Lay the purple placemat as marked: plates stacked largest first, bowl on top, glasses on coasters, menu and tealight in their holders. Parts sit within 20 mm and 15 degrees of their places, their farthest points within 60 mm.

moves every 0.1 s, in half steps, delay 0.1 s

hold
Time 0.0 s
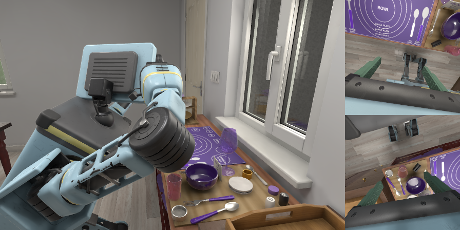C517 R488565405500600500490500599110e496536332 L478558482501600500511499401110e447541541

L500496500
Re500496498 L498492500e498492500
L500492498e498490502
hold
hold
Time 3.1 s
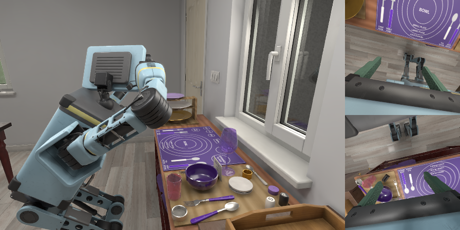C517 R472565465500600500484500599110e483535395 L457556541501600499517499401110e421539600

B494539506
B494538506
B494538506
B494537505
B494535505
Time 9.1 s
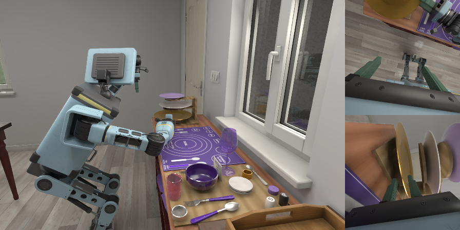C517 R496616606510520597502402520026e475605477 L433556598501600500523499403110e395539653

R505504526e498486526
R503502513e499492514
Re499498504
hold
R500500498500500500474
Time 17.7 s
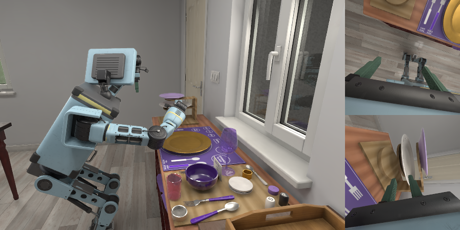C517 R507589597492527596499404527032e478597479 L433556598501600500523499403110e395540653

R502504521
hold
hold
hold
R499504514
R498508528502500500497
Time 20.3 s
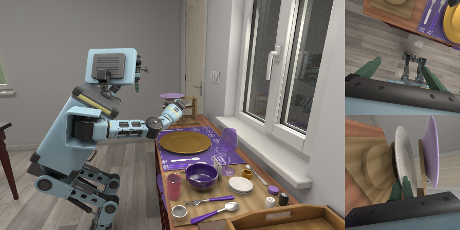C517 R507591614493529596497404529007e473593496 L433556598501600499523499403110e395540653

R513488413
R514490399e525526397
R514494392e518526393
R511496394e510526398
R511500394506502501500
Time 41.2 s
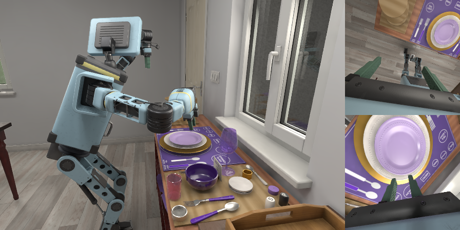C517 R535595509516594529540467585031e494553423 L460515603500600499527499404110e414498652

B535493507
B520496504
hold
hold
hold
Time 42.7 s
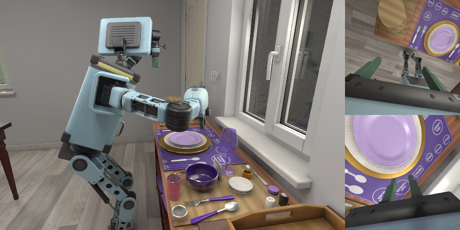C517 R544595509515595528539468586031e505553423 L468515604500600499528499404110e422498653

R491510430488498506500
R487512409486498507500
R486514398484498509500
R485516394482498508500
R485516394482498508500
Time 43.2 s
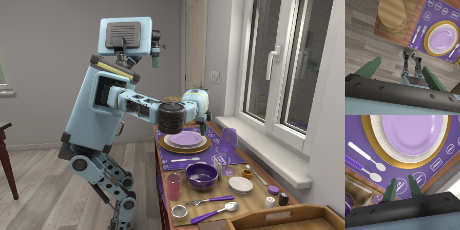C517 R541598485509598515539482590031e496551411 L468515604500600499528499404110e422498653

R487516393482498508500
R487514393481498510500
R487514395483498511500
R486516397484498509500
R486516398482498508500
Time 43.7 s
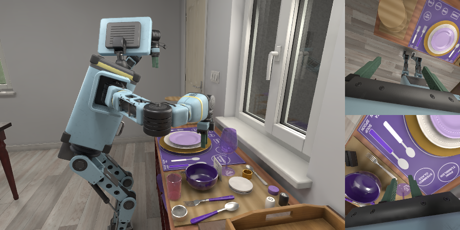C517 R538603456500600499538500592031e485548399 L468515604500600499528499404110e422498653

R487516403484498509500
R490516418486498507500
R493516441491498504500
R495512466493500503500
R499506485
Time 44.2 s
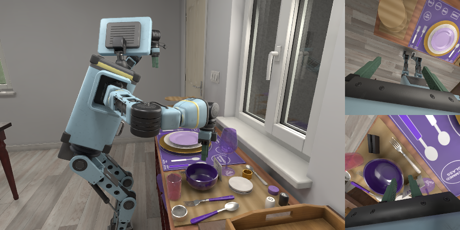C517 R535607437495599489536512592031e478546394 L468515604500600499528499404110e422498653

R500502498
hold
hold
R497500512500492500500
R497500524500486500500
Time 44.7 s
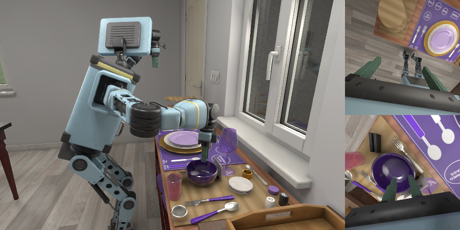C517 R535607437495599488534513593031e479546394 L468515604500600499528499404110e422498653

R495504530500484498500e511496507
R496512528500484498500
R498530516500490500500
R499548506
R500548502
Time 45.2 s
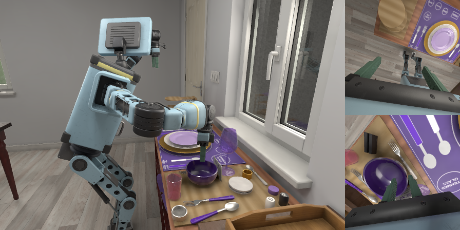C517 R534613443497599487524513596031e481548396 L468515604500600499528499404110e422498653

R500538500
R500520500
R500506500
hold
R500500500500500500469
hold
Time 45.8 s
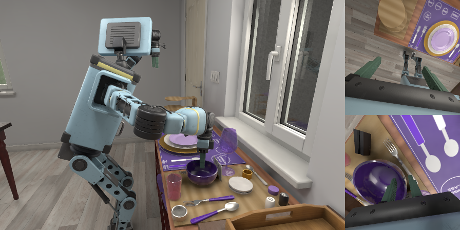C517 R534618443497599487525513596031e482549397 L468515604500600499528499404110e422498653

hold
hold
hold
hold
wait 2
R500480500
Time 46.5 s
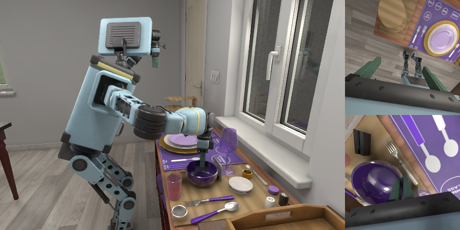C517 R534618443497599488525513596007e482549397 L468515604500600499528499404110e422498653

R500456500
R502428511
R499414524500502500500
R498420553500508500500
R497440577500512500500
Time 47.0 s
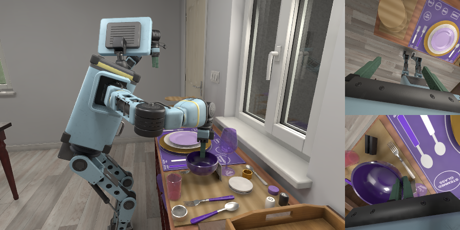C517 R534603447497599488526512596007e484546398 L468515604500600499528499404110e422498653

R497456596498514500500
R497468604498514500500
R496476608500514500500e564504570
R496480608500514500500e562500573
R496484608500514500500e557490574
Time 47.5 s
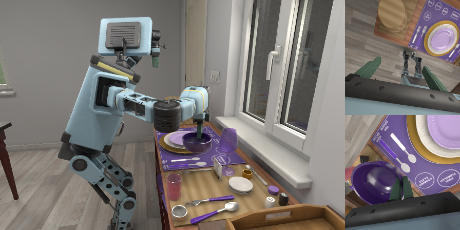C517 R533593474496599489539512591007e500547414 L468515604500600500528499404110e422498653

R495488607500516502500e554484580
R496488610500516500500e549476585
R496494610500514500500e544476590
R496498610500514500500e538486595
R495500607498516502500e532498597
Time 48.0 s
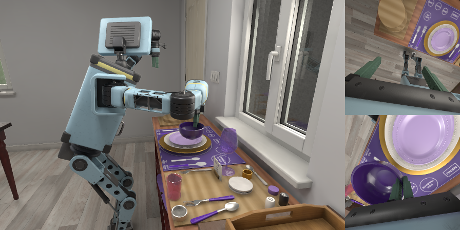C517 R531590504494599490552512585007e513543438 L468515604500600500528499404110e422498653

R495504607498516500500e525502600
R496510608500514500500
R497524598500512500500
R496540583500512500500
R498558555500508500500
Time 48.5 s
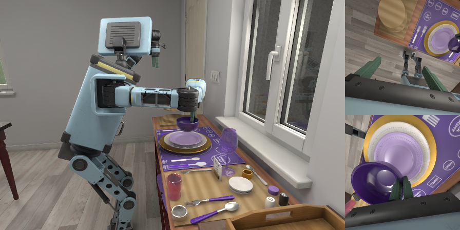C517 R530594532492599490563513576007e517546464 L468515604500600499528499404110e422498653

R500568529
R500562508
R500548500500500502500
R500538498
R498530498
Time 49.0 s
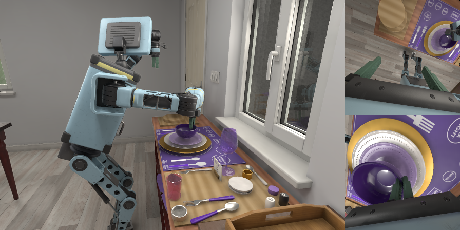C517 R530610538491599491565512575007e515553468 L468515604500600499528499404110e422498653

R498516500
hold
hold
R500502500500500500513
hold
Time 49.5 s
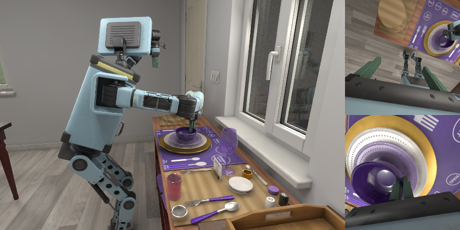C517 R530613538492599491565513575007e515554468 L468515604500600499528499404110e422498653

hold
hold
R500496500
R500480500
R500462500
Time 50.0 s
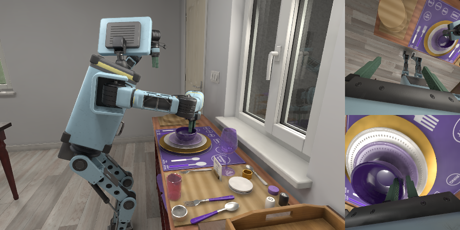C517 R530613538491599491565513575020e515554468 L468515604500600499528499404110e422498654

R500450500
R501448496500502500500
R501458478498508500500
R499472457498516498500
R501482433498526498500
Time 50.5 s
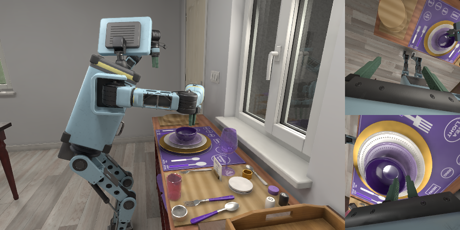C517 R530601535492599490568513572020e516548463 L468515604500600499528499404110e422498654

R501484412499532496500
R501488402499534496500
R500490398499536496500
R500492400498538498500
R502494400498538498500e468488407
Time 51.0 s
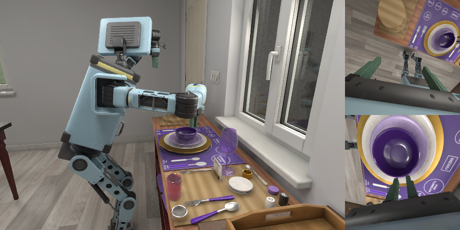C517 R530597510493599492588509547020e512547437 L468515604500600499528499404110e422498654

R502496400499536496500
R500496398499536496500
R500500400498538498500
R502500400498538498500
R502500400501536496500
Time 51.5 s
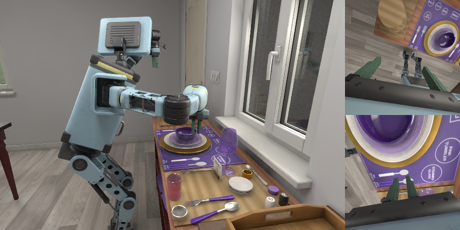C517 R531597482494600494599507513020e499545414 L468515604500600499528499404110e422498654

R502502400501536496503
R500504400499538496500
R500506400498538498500
R502506400498536498500
R502508398501536496500
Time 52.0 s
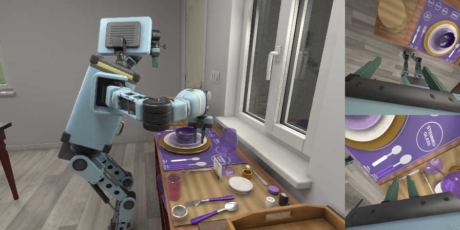C517 R531598455496600496598503478023e482543396 L468515604500600499528499404110e422498654

R502510400501536496500
R502512400500538498500
R502512400498538498500
R502514400498536498500
R502516400501536496500
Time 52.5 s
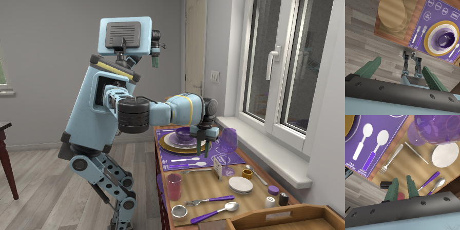C517 R532601427497600498584501446023e466540387 L468515604500600499528499404110e422498654

R500516398501538496500
R500518398500538498500
R502520400500536498500
R502524400500536498500e479500491
R501528404500536498500e487504493
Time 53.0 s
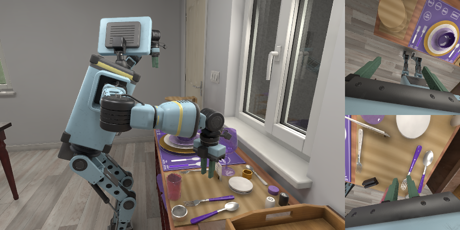C517 R533606399499600500560500420023e458538384 L468515604501600499528499404110e422498653

R501540412500532498500e498504500
R500548426500526498500e508504502
R500550455500516498500e512506503 L500502500
R500538482500508498500e510506502
R499522496e506504501
